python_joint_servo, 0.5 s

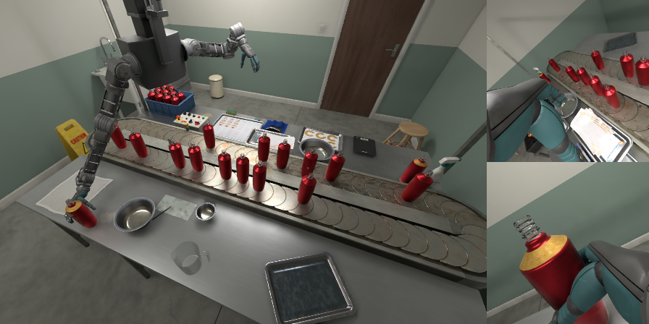R joints -9 32 50 23 -27 33 119, 214 -813 847, 87 -10 -47, -11 -99 1, 96, tips 15 -12 123, 21 106 124, 4 106 125, -13 107 122. L joints 3 72 25 131 72 -92 32, 427 386 1348, 0 0 -100, -100 0 0, 96, tips 15 12 123, 21 -106 124, 4 -106 125, -13 -107 122. Torso joints 563. Base. Camera 1302 -687 1837, -47 54 -70, 76 65 -1
right.servo_j([-0.159, 0.558, 0.878, 0.400, -0.478, 0.573, 2.076])
right.gripper.move(0.096)
right.move_thumb(0.015, -0.012, 0.123)
right.move_index(0.021, 0.106, 0.124)
right.move_middle(0.004, 0.106, 0.125)
right.move_ring(-0.013, 0.107, 0.122)
left.servo_j([0.060, 1.263, 0.430, 2.283, 1.263, -1.606, 0.555])
left.gripper.move(0.096)
left.move_thumb(0.015, 0.012, 0.123)
left.move_index(0.021, -0.106, 0.124)
left.move_middle(0.004, -0.106, 0.125)
left.move_ring(-0.013, -0.107, 0.122)
torso.move(0.563)
base.move(0.000, 0.000, 0.000)

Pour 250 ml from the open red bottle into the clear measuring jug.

right.servo_j([-0.160, 0.557, 0.878, 0.403, -0.478, 0.570, 2.078])
right.gripper.move(0.086)
right.move_thumb(0.015, -0.002, 0.124)
right.move_index(0.021, 0.096, 0.125)
right.move_middle(0.004, 0.097, 0.125)
right.move_ring(-0.012, 0.098, 0.122)
